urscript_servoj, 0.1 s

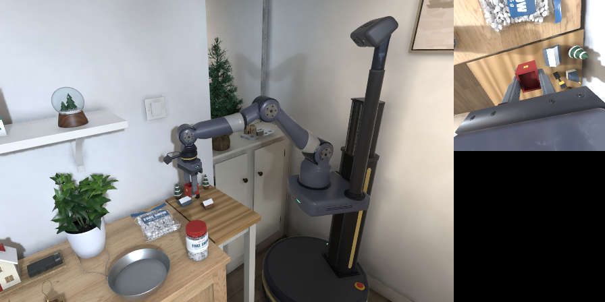R joints -11 56 40 0 84 -21, 665 117 121, -1 1 -100, 53 -85 -1, 37. Torso joints 447. Base. Camera 667 1070 648, -15 -92 -37, -99 17 -2
servoj([-0.1881, 0.9758, 0.7011, 0.0084, 1.4669, -0.3732])
rq_move(169)
set_torso([0.447])
set_base([0.000, 0.000, 0.0000])

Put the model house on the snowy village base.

servoj([-0.1841, 0.9636, 0.7082, 0.0080, 1.4722, -0.3729])
rq_move(254)
